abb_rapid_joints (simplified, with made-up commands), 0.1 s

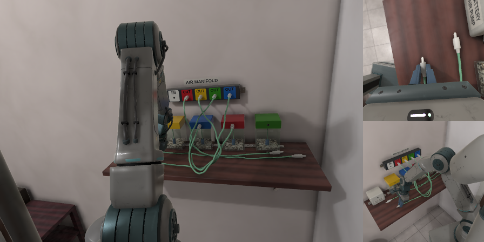R joints -32 30 6 111 28 35 -91, 422 354 15, -9 33 -94, 97 26 0, 13. Torso joints 451. Camera -108 -260 459, 73 59 -33, 59 -80 -12
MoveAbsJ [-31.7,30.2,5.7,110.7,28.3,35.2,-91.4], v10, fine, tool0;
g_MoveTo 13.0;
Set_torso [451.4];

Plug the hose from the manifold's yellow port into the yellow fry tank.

MoveAbsJ [-32.6,28.2,4.8,110.2,27.3,37.0,-88.6], v100, fine, tool0;
g_MoveTo 0.0;
